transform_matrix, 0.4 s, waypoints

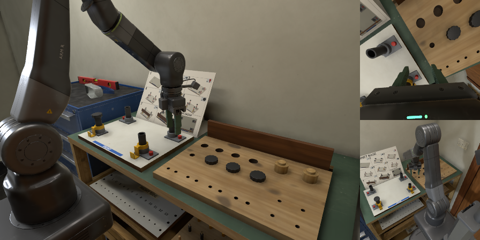R 476 -79 123, 0 1 -100, -39 -92 -1, 59. Base. Camera -50 -575 443, 69 61 -37, 65 -76 -4
matrix: 0.920 -0.393 -0.002 0.476 -0.393 -0.920 0.007 -0.079 -0.005 -0.006 -1.000 0.123; gripper: 0.059
base: 0.000 0.000 0.000

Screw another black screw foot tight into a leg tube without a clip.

matrix: 1.000 0.014 -0.002 0.501 0.014 -1.000 -0.003 -0.213 -0.002 0.003 -1.000 0.098
